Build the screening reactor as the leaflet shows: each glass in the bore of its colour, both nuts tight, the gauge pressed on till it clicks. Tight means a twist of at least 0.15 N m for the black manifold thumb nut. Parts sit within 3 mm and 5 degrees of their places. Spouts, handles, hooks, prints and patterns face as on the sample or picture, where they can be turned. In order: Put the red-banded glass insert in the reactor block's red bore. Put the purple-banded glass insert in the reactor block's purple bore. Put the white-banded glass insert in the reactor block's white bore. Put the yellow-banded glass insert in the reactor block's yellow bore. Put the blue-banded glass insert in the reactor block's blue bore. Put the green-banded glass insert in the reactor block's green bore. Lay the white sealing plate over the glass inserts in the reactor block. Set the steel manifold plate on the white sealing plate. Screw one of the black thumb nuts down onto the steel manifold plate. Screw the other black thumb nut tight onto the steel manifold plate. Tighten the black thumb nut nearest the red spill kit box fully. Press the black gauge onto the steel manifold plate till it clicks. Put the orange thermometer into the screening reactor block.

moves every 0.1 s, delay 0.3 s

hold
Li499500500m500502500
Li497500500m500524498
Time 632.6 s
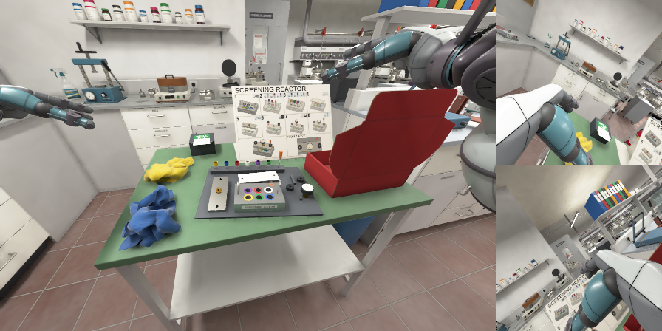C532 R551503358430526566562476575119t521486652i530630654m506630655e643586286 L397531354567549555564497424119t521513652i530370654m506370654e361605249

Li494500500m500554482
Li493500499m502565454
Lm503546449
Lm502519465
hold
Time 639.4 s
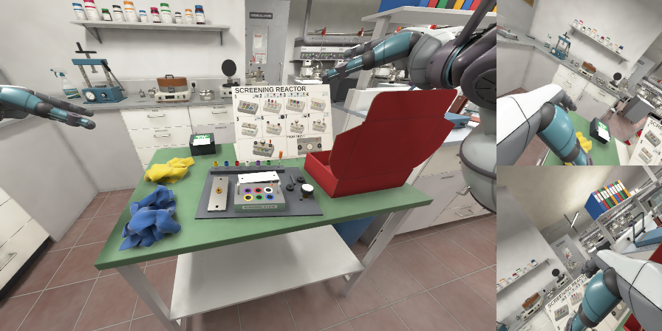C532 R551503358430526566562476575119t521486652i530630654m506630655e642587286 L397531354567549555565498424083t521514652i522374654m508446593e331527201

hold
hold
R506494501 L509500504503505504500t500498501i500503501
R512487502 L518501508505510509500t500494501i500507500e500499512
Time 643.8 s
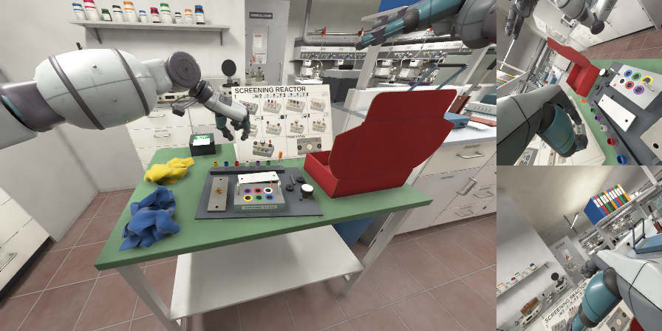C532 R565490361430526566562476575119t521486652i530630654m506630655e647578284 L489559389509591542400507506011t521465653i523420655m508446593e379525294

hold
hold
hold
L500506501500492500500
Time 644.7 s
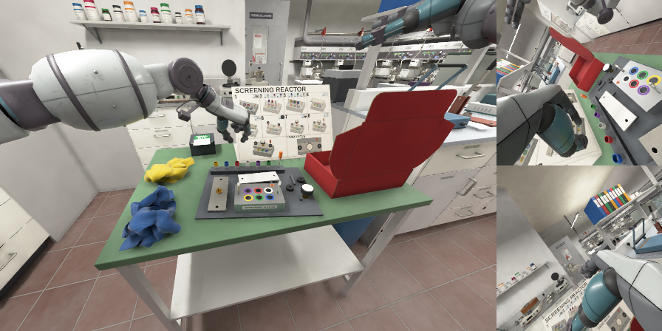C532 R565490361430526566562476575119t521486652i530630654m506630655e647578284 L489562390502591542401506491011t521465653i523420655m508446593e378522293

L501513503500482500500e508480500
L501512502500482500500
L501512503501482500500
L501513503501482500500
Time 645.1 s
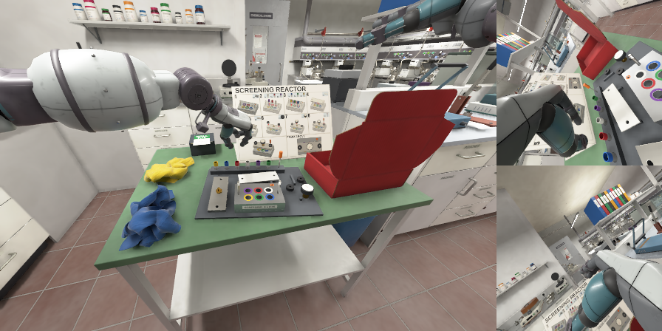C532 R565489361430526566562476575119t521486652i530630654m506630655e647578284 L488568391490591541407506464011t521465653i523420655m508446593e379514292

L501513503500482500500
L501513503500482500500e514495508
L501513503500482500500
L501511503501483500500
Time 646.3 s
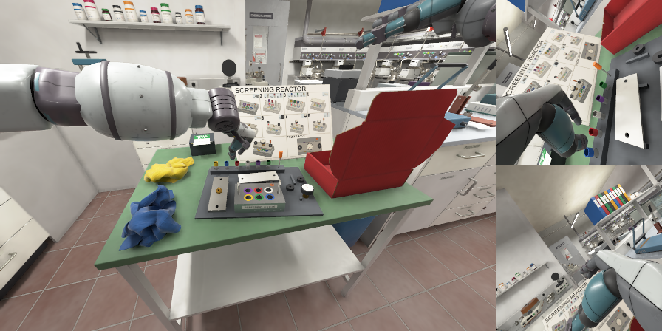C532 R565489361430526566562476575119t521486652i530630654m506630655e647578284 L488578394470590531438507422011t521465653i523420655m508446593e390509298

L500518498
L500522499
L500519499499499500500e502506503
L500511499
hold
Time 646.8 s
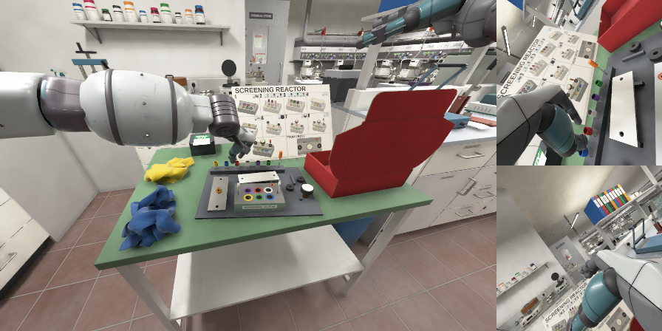C532 R565489361430526566562476575119t521486652i530630654m506630655e647578284 L488583393470590531438506422011t521465653i523420655m508446593e390512299

hold
L500500500t500499500i500501500
Lt500496500i500504500
hold
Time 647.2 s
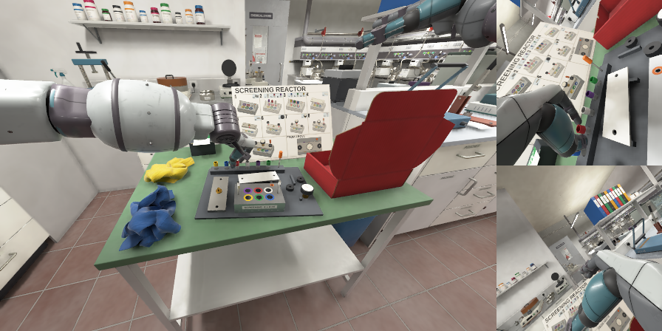C532 R565489361430526566562476575119t521486652i530630654m506630655e647578284 L488587393470591530439505421011t521465653i523420655m508446593e390514300

Lt500496500i501505500
Lt500497500i501505500
Lt500497500i501505500
Lt500499499i500502499
Lt501494498i501506497m500500497
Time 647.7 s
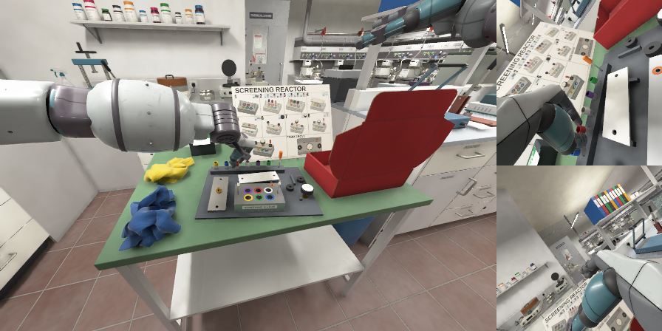C532 R565489361430526566562476575119t521486652i530630654m506630655e647578284 L488588393470591530439505421006t521461653i524423655m508446593e390514299

Lt501490497i501510496m500501496
Lt501489497m500500496
Lm500500496
Lm500500496
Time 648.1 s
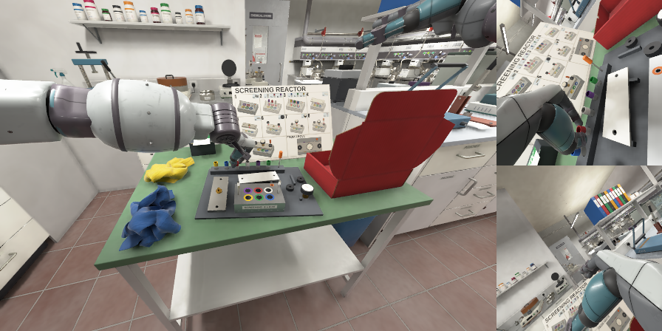C532 R565489361430526566562476575119t521486652i530630654m506630655e647578284 L488587393470591530439506421004t521460653i524426654m508446592e390514299

Lm500500496
Lm500500496
hold
L500498500m500500496
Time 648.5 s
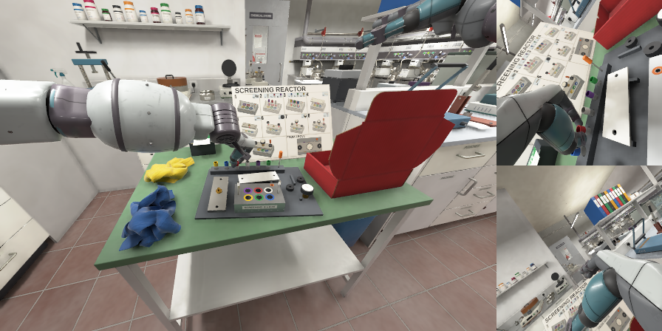C532 R565489361430526566562476575119t521486652i530630654m506630655e647578284 L488587393470591530439506421002t521459652i524427654m508446587e390514299

L500490500
L501481498
L506475489500496501500m500499498
L511475478500492501500e509478498
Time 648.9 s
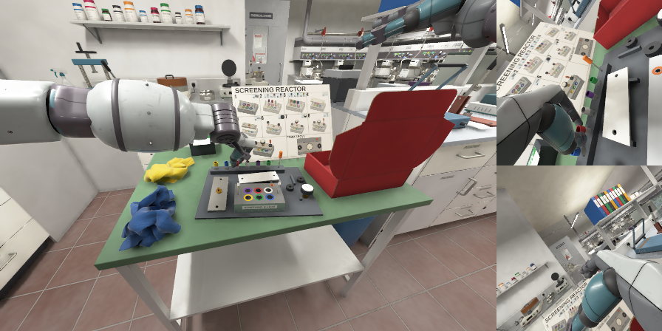C532 R565489361430526566562476575119t521486652i530630654m506630655e647578284 L488587393470591530439506421002t521459652i524427654m508446582e390513299

L519479466500489500500e512477499
L523486458500488500500e517480502
L524492454500488501500e521481504
L524496453500487501500e525483506
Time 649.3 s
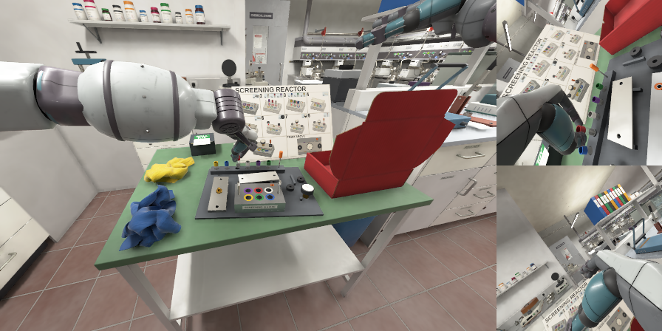C532 R565489361430526566562476575119t521486652i530630654m506630655e648578284 L490578388468591528443506418003t521459652i524427654m509445579e392507298

L523500454500487501500e527487508
L522504457499488501500e528490509
L517507468499491501500e525493508
L511510479499494501500e518499507
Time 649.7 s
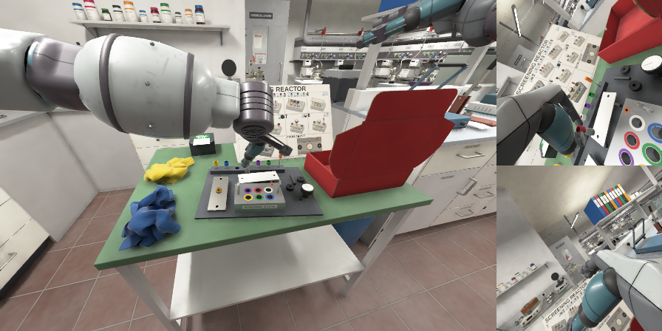C532 R565489361430526566562476575119t521486652i530630654m506630655e647578284 L498573371464590524457506410003t521459652i524427654m509445579e400499299

L505508490499497500500e509501504
hold
hold
hold
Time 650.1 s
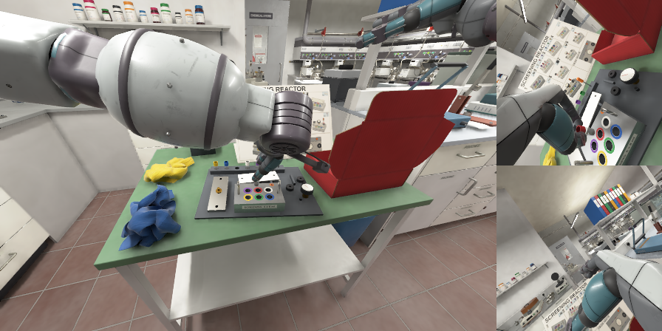C532 R565489361430526566562476575119t521486652i530630654m506630655e647578284 L506575355461590518471506405003t521459652i524427654m509445579e409496303

hold
Lt503490498
hold
hold
hold
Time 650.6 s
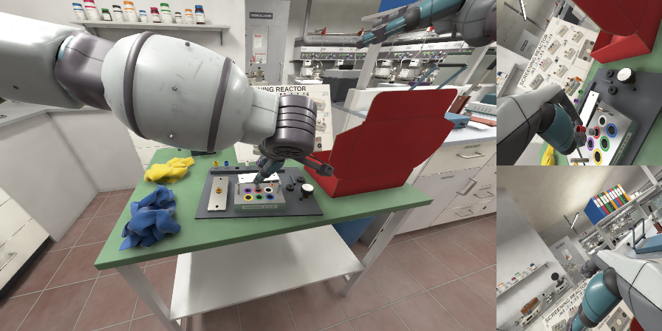C532 R565489361430526566562476575119t521486652i530630654m506630655e647578284 L507576353460590517473506404003t521459652i524427654m509445579e410497303

L500501500499500499500
L500503502496500498500
L500505502495500498500
L500505502
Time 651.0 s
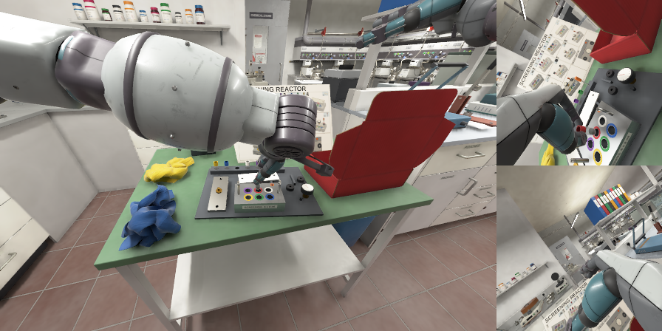C532 R565489361430526566562476575119t521486652i530630654m506630655e647578284 L507576353460590517473506404003t522459653i524427654m509445579e410497303

L500506500
L500506500
L500507500
L500506500
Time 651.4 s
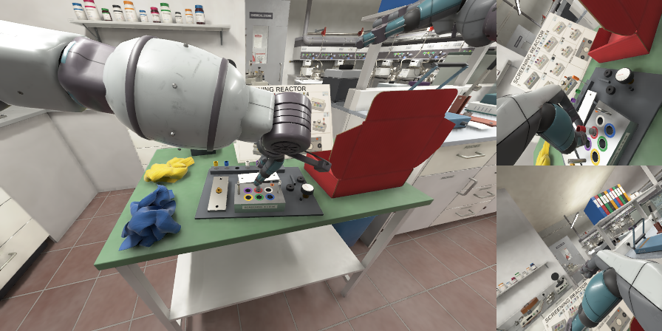C532 R565489361430526566562476575119t521486652i530630654m506630655e647578284 L507578354462592512473501404003t522459653i524427654m509445579e409499303

L500506500
L500506500
L500505500
L500505500e500499500
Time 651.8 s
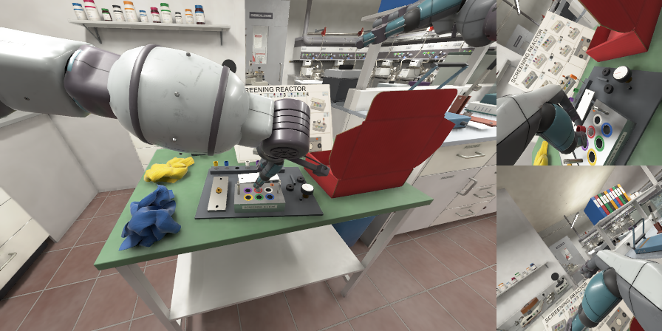C532 R565489361430526566562476575119t521486652i530630654m506630655e647578284 L507581353462592512473501404003t522459653i524427654m509445579e409500304

L500506500
L500506500
L500505500t501495499i501504499
Lt500501500i500501500
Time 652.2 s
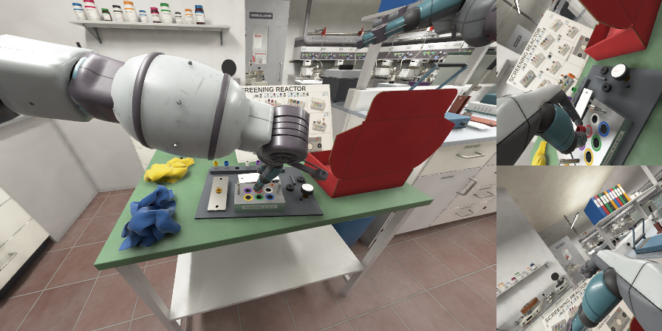C532 R565489361430526566562476575119t521486652i530630654m506630655e647578284 L507583353462592512473501404003t522459653i524427654m509445579e409501305

Li500499500
hold
Lt501500500i500499500
Lt501501500i500499500
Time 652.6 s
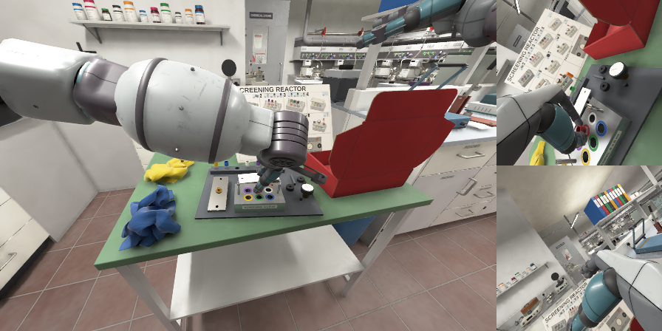C532 R565489361430526566562476575119t521486652i530630654m506630655e647578284 L507585353462592512473501404004t521460653i524426654m509445579e410502305

Lt500503500i499498500
hold
Li500498500m500500502
Li500498500m500503505
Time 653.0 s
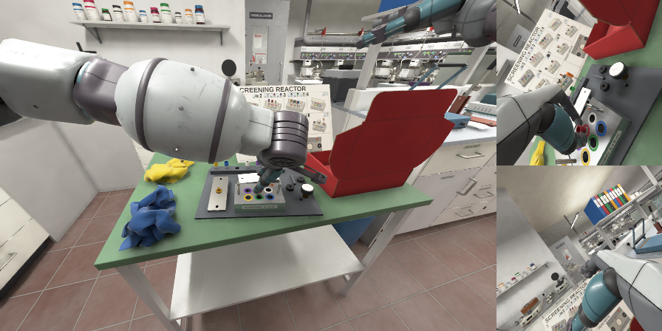C532 R565489361430526566562476575119t521486652i530630654m506630655e647578284 L507585353462592512473501404006t522461653i524424654m509445579e410502305

Li500498500m500501509
Lm500500505
Lm500500503
Li500499500m500500503
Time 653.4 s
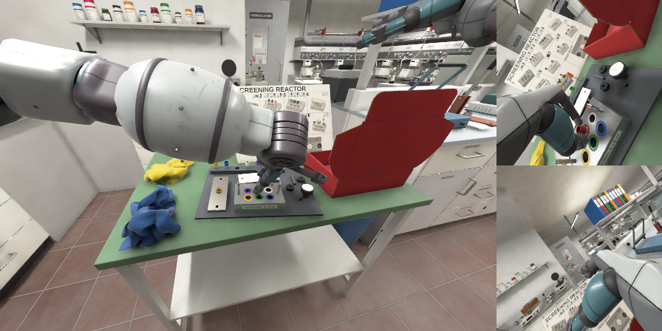C532 R565489361430526566562476575119t521486652i530630654m506630655e647578284 L507585353462592512473502404009t521463653i524422654m509446581e410502305

hold
L500495501500499500500t500501500m500500503
L500487502i499499500m500500503
L500483508500495500500t500501500
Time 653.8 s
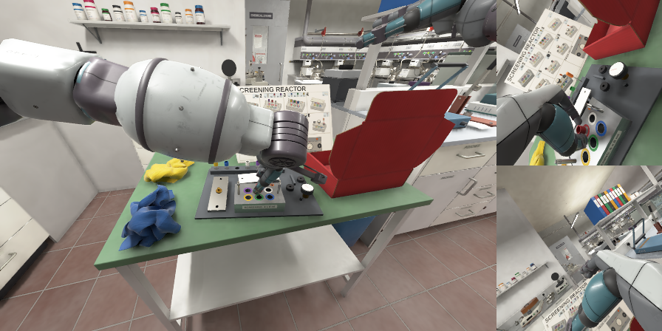C532 R565489361430526566562476575119t521486652i530630654m506630655e647578284 L507585353462592512473502404010t521463653i524420655m509447588e410502305

L501484521501488501500m500499502e516492503
L502489531501484501500e526495507
L503494535501483501500e530499509
L503498536501483501500e531503510
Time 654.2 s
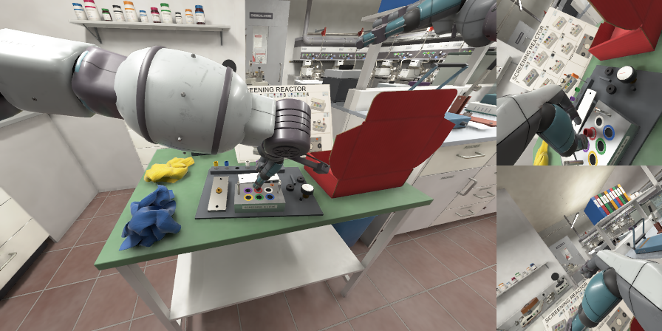C532 R565489361430526566562476575119t521486652i530630654m506630655e648578284 L507579356462592510479502402011t521464653i523419655m509447592e411500305

L502499535502483502500e532505510
L501501535502483502500e534507510
L502502536502483501500e534508509
L502504536502483501500e534512509
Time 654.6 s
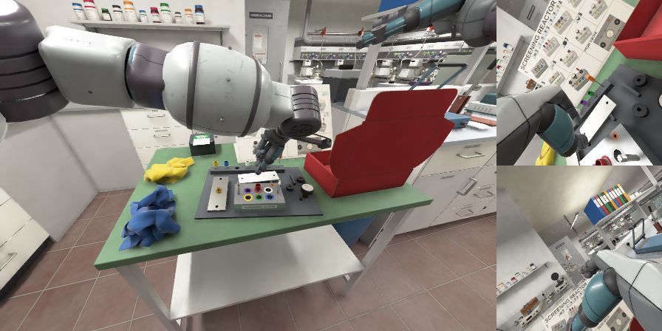C532 R565489361430526566562476575119t521486652i530630654m506630655e647578284 L508577371459591500504502400012t521464653i523419655m509446592e422500308

L501505536502484502500e532525512
L501508531502485502500e528535513
L500512524502487501500e522536511
L500512514502492501500e514526507
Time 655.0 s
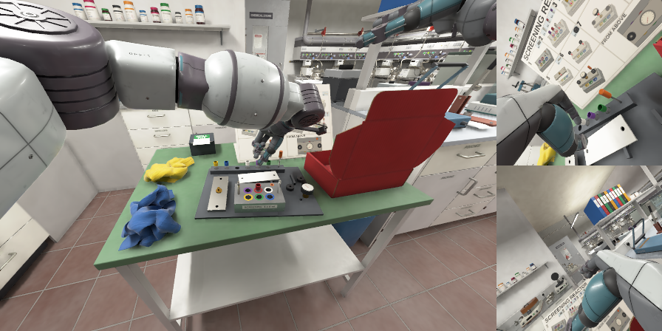C532 R565489361430526566562476575119t521486652i530630654m506630655e647578284 L509577384459591492527504404012t521464653i523419655m509446592e437504312

L500506505501497501500e506513503
hold
hold
hold
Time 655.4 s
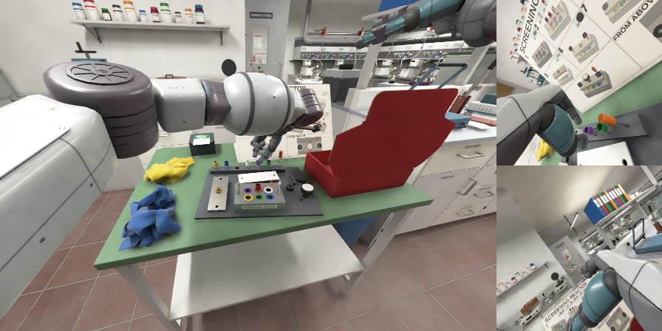C532 R565489361430526566562476575119t521486652i530630654m506630655e647578284 L509582394459590485545506411012t521464653i523419655m509446592e446517316

hold
L500500501
hold
hold
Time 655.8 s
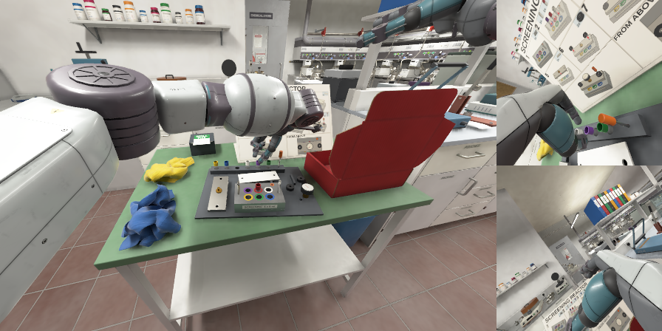C532 R565489361430526566562476575119t521486652i530630654m506630655e647578284 L509581394459590485545506411012t521464653i523419655m509446592e447518317

hold
L501506500
L502511500e501514503
L502513500e499518503
L501512501e498516502
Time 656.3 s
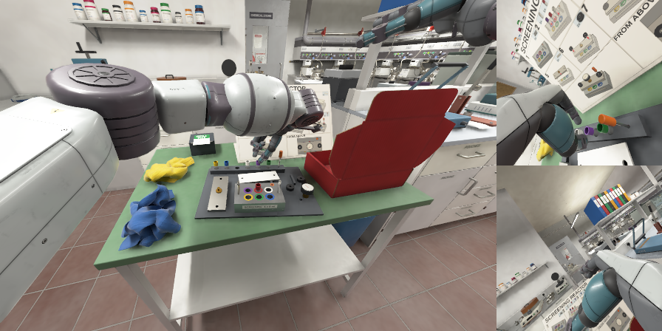C532 R565489361430526566562476575119t521486652i530630654m506630655e647578284 L509581394459590486545506411012t521464653i523419655m509446592e447518317

L500507500
hold
hold
L500500500t500499500i500501500
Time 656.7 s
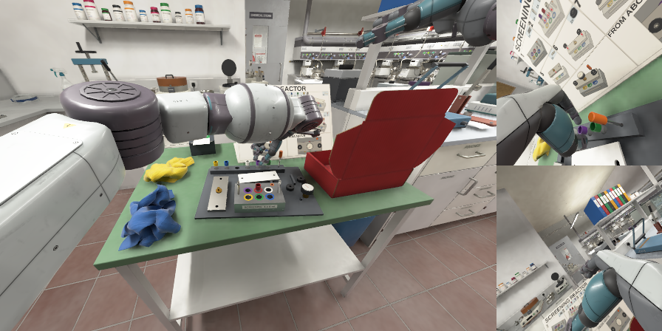C532 R565489361430526566562476575119t521486652i530630654m506630655e647578284 L510586394459590486545506411012t521464653i523419655m509446592e447524318

Lt500496500i500504500
hold
Lt500496500i501504500
Lt500496500i501504500
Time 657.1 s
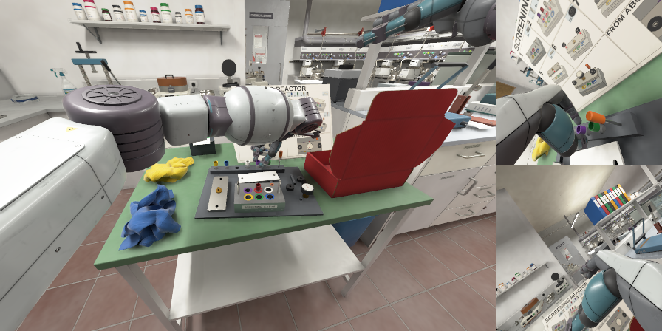C532 R565489361430526566562476575119t521486652i530630654m506630655e647578284 L510587394459590486545506411011t521464653i523419655m509446592e447525318

Li501504500
Lt500501500i499500500
Lt500497499i500504499m500500499
Lt501492497i501508497m500500496
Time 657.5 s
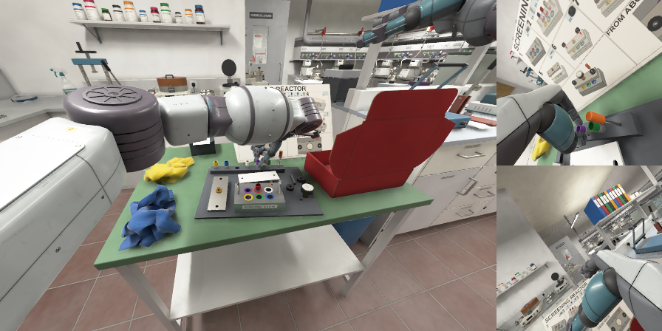C532 R565489361430526566562476575119t521486652i530630654m506630655e647578284 L510587394459590486545506411004t522459653i524424655m509446592e447525318

Lt501489497i502510497
Lm500500496
Lt501489497i501509497m500500496
Lm500500496
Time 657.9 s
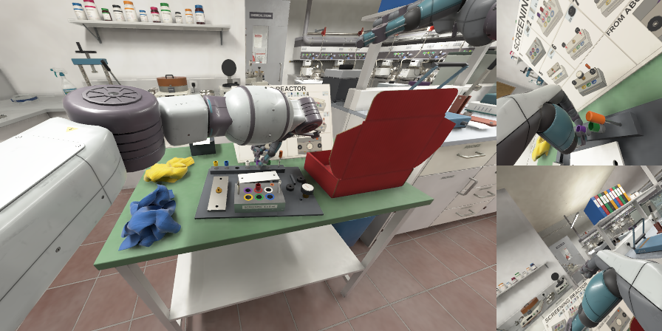C532 R565489361430526566562476575119t521486652i530630654m506630655e647578284 L510587394459590486545506411003t522459653i524426654m509446590e447525318

Lm500500496
Lm500500496
L500498500
L500491500m500500496
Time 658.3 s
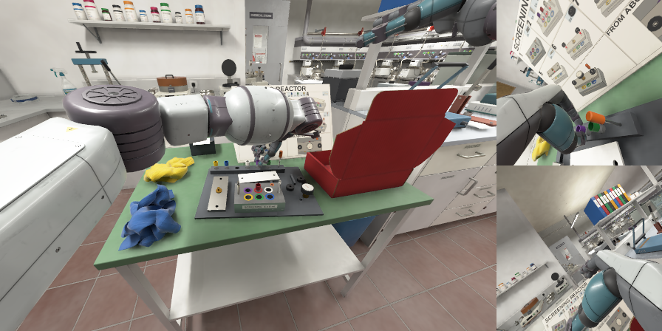C532 R565489361430526566562476575119t521486652i530630654m506630655e647578284 L510587394459590486545506411002t521458653i524426654m509445585e447525318

L500482498500501500500
L498476490500507500500
L496475480500513500500t502490497m500499499
L493479471500517500500e461480492
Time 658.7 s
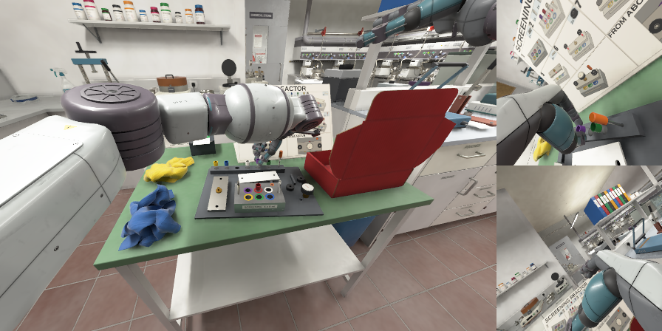C532 R565489361430526566562476575119t521486652i530630654m506630655e647578284 L510584394459590486545506411002t521458653i524426654m509445580e447524318

L491486465500518500500e459482491
L491491462499518500500e459487490
L491494461499517500500e459492489
L490497461499517500500e461493488
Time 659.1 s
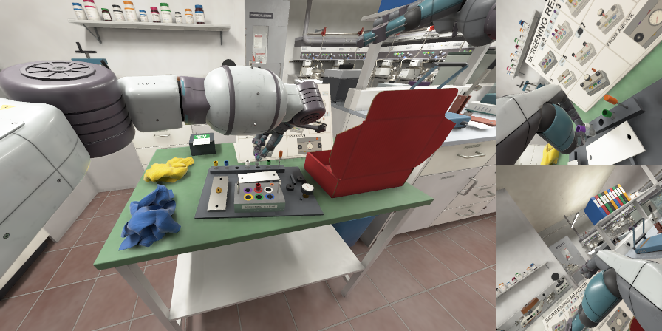C532 R565489361430526566562476575119t521486652i530630654m506630655e647578284 L508575385457590495526507404002t521458652i524426654m509445579e435517316

L490498461498518500500
L490500460498518500500
L490504461499517500500
L492508470499514500500e472503489
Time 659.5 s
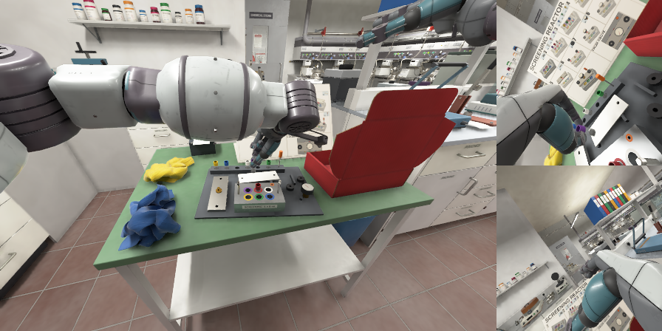C532 R565489361430526566562476575119t521486652i530630654m506630655e647578284 L503572369456590507499507400002t521458652i524426654m509444579e417512311

L495510480498510499500e480504492
L498508489498505499500e491503496
hold
hold
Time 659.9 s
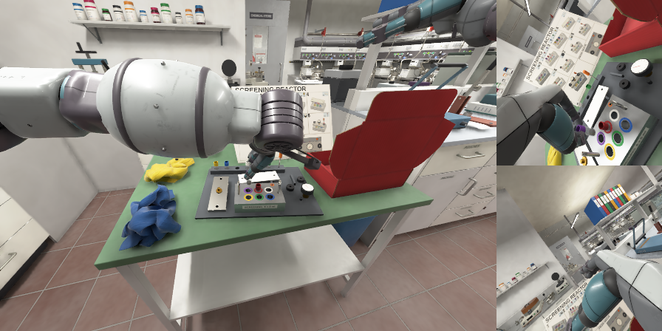C532 R565489361430526566562476575119t521486652i530630654m506630655e648578284 L500574355459590517475507403002t521458652i524426654m509444579e402512305

hold
L500500500500500500500
hold
hold
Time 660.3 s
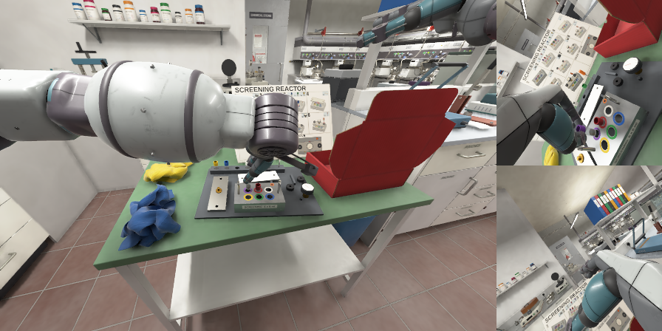C532 R565489361430526566562476575119t521486652i530630654m506630655e647578284 L499575353460590517473506404002t521458652i524426654m509444579e400513304

hold
L499502500501500499500
L497505499
L497505499501500499500
L499502500501500499500
L500501500
L500503500
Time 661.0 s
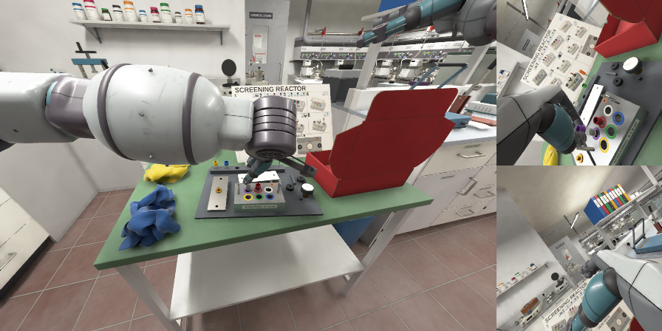C532 R565489361430526566562476575119t521486652i530630654m506630655e647578284 L499576353461590517473507404002t521458652i524426654m509444579e399514304

L500505500
L500506500
L500506500
L500506500
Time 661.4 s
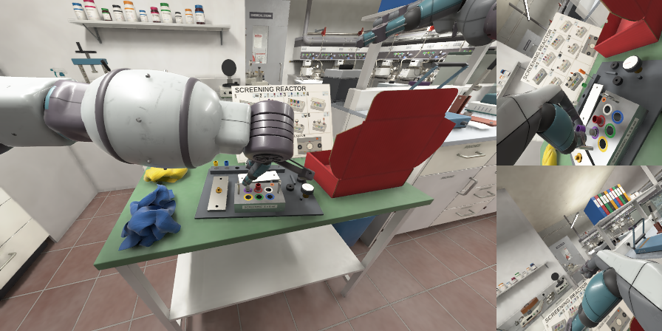C532 R565489361430526566562476575119t521486652i530630654m506630655e647578284 L499578353462590518473508404002t521458652i524426654m509444579e398515304

L500505500t503490497
L500505500
L500506500
L500506500
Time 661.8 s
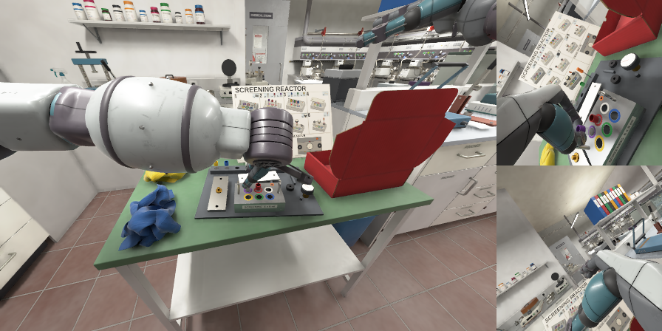C532 R565489361430526566562476575119t521486652i530630654m506630655e647578284 L499580353462590518473508404002t521458652i524426654m509444579e398516304

L500506500
L500506500
L500505500t502493498i501506498e500499500
Lt500498500i500501500
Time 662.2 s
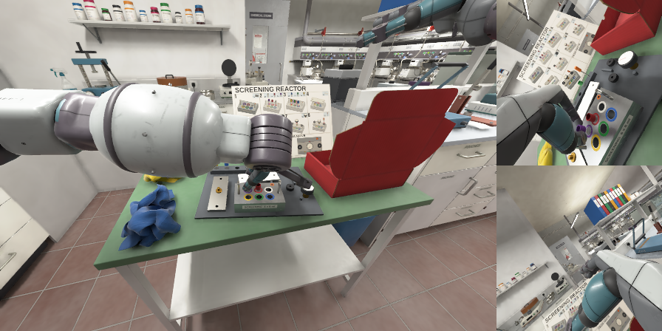C532 R565489361430526566562476575119t521486652i530630654m506630655e647578284 L499582353462591518473508404002t522458652i524426654m509444579e398518305

Lt500501500i500499500
hold
Lt500501500
Lt500501500i500499500
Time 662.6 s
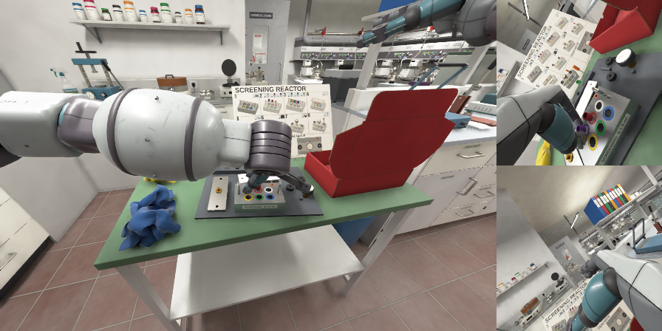C532 R565489361430526566562476575119t521486652i530630654m506630655e647578284 L499585353462590518473508404003t522459653i524425654m509444579e398518305

Lt500502500i499498500
hold
Li500499500m500500502
Lt500502500i500499500m500501506
